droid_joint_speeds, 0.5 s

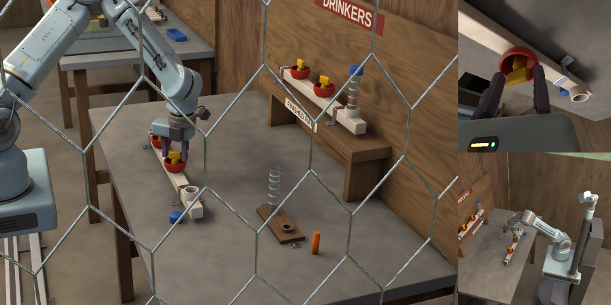R joints -32 47 -58 115 37 59 59, 510 -66 88, 0 1 -100, 75 -66 -1, 44. Torso joints 496. Base. Camera 151 -1421 787, 30 84 -44, 94 -33 1

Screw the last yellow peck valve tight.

[0.25, -0.27, 0.56, 0.01, -0.39, -0.39, -1.39, 0.39, 0.000, 0.000, 0.000, 0.000]
